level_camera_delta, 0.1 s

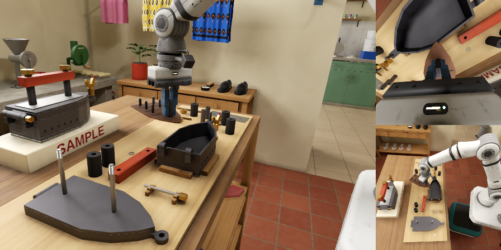R -42 205 668, 0 100 0, -81 0 -59, 12. Camera 1139, 2 34 94, 100 -5 0

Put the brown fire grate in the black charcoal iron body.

R507498499501482500488
